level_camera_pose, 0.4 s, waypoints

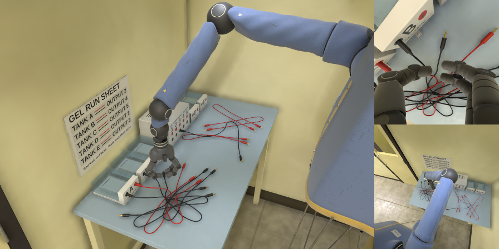R -126 966 1030, 1 100 0, 93 0 36, 17, tips 0 -21 159, 15 19 160, -15 19 160. Base. Camera 1016, -1 55 83, 100 2 0
R469741508501600500593500536017t500500500i500500500m500500500 B500500500

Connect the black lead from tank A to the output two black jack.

R470752509500600500589500546018t500499500
